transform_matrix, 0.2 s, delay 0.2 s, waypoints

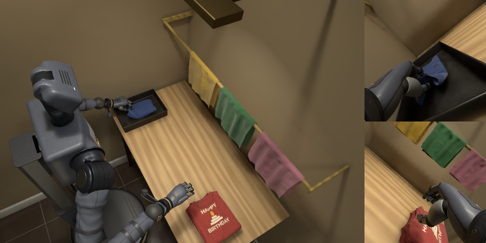R 397 -295 1003, 49 11 -87, 84 19 50, 44, tips 15 17 124, 21 76 125, 4 76 125, -13 76 122, -28 79 110. L 407 417 847, 38 -1 -92, -92 2 -38, 0, tips 16 -43 123, 22 -58 126, 4 -58 125, -12 -52 122, -28 -54 109. Base. Camera 99 -693 2248, 33 49 -81, 86 -50 4
right matrix: -0.223 0.844 0.487 0.397 0.975 0.194 0.111 -0.295 -0.001 0.499 -0.866 1.003; gripper: 0.044; thumb: 0.015 0.017 0.124; index: 0.021 0.076 0.125; middle: 0.004 0.076 0.125; ring: -0.013 0.076 0.122; little: -0.028 0.079 0.110
left matrix: -0.025 -0.925 0.380 0.407 -1.000 0.021 -0.013 0.417 0.004 -0.380 -0.925 0.847; gripper: 0.000; thumb: 0.016 -0.043 0.123; index: 0.022 -0.058 0.126; middle: 0.004 -0.058 0.125; ring: -0.012 -0.052 0.122; little: -0.028 -0.054 0.109
base: 0.000 0.000 0.000

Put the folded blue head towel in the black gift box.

right matrix: -0.222 0.852 0.474 0.396 0.975 0.194 0.108 -0.295 0.000 0.486 -0.874 1.002; index: 0.021 0.074 0.125
left matrix: -0.016 -0.964 0.264 0.393 -1.000 0.016 -0.003 0.419 -0.002 -0.264 -0.964 0.837; thumb: 0.017 -0.055 0.118; index: 0.020 -0.048 0.122; middle: 0.004 -0.054 0.124; little: -0.028 -0.055 0.109
